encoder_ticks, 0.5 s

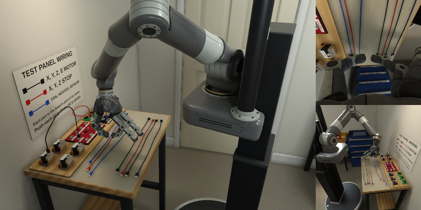R joints -72 56 -60 120 -85 -74 -25, 446 229 102, -13 18 -97, -97 -21 9, 12, tips 0 -19 158, 30 125 157, 0 16 160, -30 125 157. Torso joints 845. Base. Camera -155 898 694, 43 -78 -45, -88 -48 -1
1229,2686,1365,3408,1079,1208,1766,12,0,-19,158,30,125,157,0,16,160,-30,125,157,845,0,0,2048

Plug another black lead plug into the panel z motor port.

1313,2688,1533,3473,1282,1175,1618,12,0,-19,158,30,125,157,0,16,160,-30,124,157,845,0,0,2048
